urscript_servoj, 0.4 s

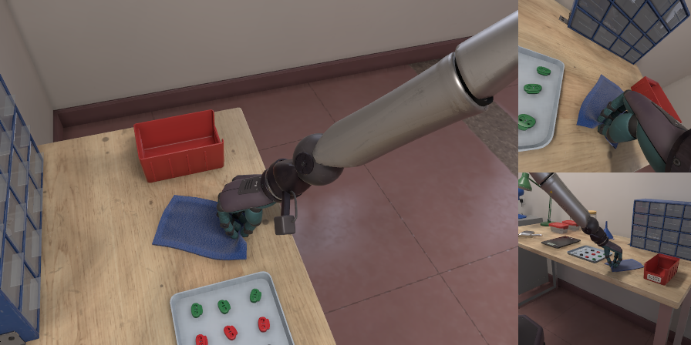R joints -16 69 27 79 0 3 -42, 548 403 797, 2 4 -100, 49 87 5, 1, tips 13 39 125, 21 55 126, 3 54 126, -13 47 121, -27 49 110. Torso joints 716. Camera 70 501 1498, 64 -18 -74, -28 -96 0
servoj([-0.2768, 1.1970, 0.4731, 1.3753, -0.0004, 0.0520, -0.7263])
rq_move(253)
set_thumb([0.013, 0.039, 0.125])
set_index([0.021, 0.055, 0.126])
set_middle([0.003, 0.054, 0.126])
set_ring([-0.013, 0.047, 0.121])
set_little([-0.027, 0.049, 0.110])
set_torso([0.716])

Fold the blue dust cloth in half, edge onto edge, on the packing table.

servoj([-0.3761, 1.1219, 0.3943, 1.2656, 0.0310, 0.2363, -0.6457])
rq_move(255)
set_thumb([0.017, 0.057, 0.118])
set_index([0.020, 0.045, 0.122])
set_middle([0.004, 0.048, 0.123])
set_ring([-0.013, 0.047, 0.122])
